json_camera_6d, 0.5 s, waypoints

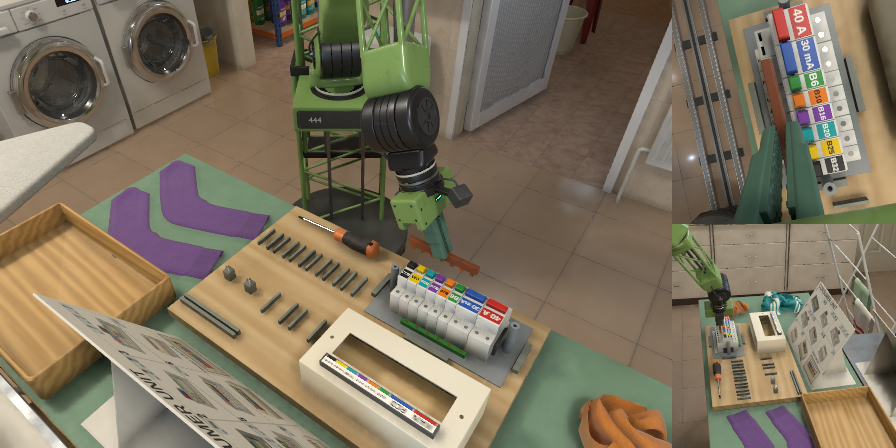R 179 55 819, 35 85 40, -60 53 -59, 7. Base. Camera 720, -3 -75 -66
{"arm": {"position": [0.179, 0.055, 0.819], "rotation": [0.714, 0.032, -0.699, -0.605, 0.531, -0.593], "gripper": 0.007}, "base": [0.000, 0.000, 0.000]}

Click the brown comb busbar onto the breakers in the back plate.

{"arm": {"position": [0.195, 0.075, 0.839], "rotation": [0.712, 0.029, -0.702, -0.604, 0.534, -0.591], "gripper": 0.000}, "base": [0.000, 0.000, 0.000]}
